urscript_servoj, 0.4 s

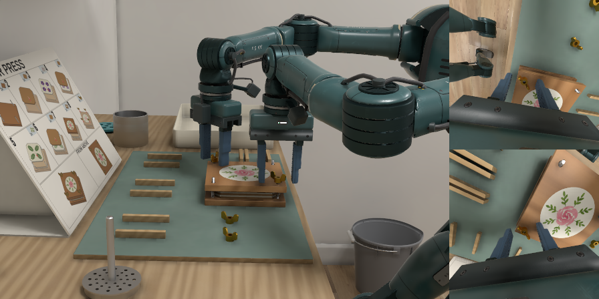R joints 92 15 -95 69 -87 86 -165, 546 -57 65, 0 0 -100, -63 77 0, 50. L joints 80 26 -80 103 -97 97 166, 426 62 66, 0 0 -100, 100 1 0, 50. Torso joints 311. Base. Camera 530 1041 392, 0 -96 -27, -100 0 2
servoj([1.5971, 0.2555, -1.6599, 1.2062, -1.5185, 1.5054, -2.8805]) # right
rq_move(140) # right
servoj([1.3974, 0.4533, -1.4026, 1.7963, -1.6984, 1.6906, 2.8998]) # left
rq_move(139) # left
set_torso([0.311])
set_base([0.000, 0.000, 0.0000])

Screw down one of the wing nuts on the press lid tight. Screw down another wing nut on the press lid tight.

servoj([1.5997, 0.2556, -1.6586, 1.2069, -1.5180, 1.5069, -2.8920]) # right
servoj([1.3999, 0.4527, -1.4009, 1.7974, -1.6953, 1.6932, 2.8969]) # left
